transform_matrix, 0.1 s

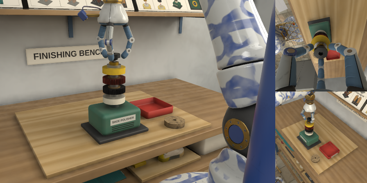R 551 34 264, 0 0 -100, 80 -60 0, 48, tips 0 -32 146, 28 16 147, -28 16 147. Base. Camera -166 352 393, 83 -47 -30, -49 -87 2
matrix: 0.597 0.802 0.001 0.551 0.802 -0.597 -0.004 0.034 -0.003 0.003 -1.000 0.264; gripper: 0.048; thumb: 0.000 -0.032 0.146; index: 0.028 0.016 0.147; middle: -0.028 0.016 0.147
base: 0.000 0.000 0.000

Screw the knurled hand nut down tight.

matrix: 0.142 0.990 -0.004 0.552 0.990 -0.142 -0.009 0.034 -0.009 -0.003 -1.000 0.265
